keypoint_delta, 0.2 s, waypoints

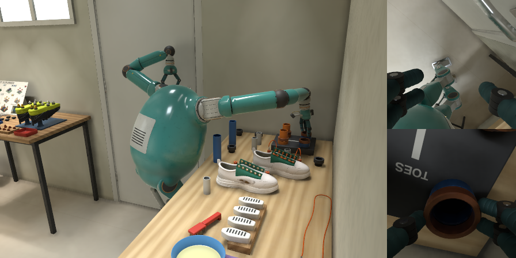R 643 627 1707, 16 99 2, 1 -2 100, 50, tips 0 -34 145, 12 34 146, -12 33 147. L -162 403 2037, -1 100 0, 97 1 26, 57, tips 0 37 145, 12 -37 146, -12 -36 146. Base. Camera 710, -1 32 95, 100 3 0

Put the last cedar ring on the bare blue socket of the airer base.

R500504500500499515500500485t500514497i500489498m500489498 L500500500504500501495500499t500500500i500500500m500500500 B500500500
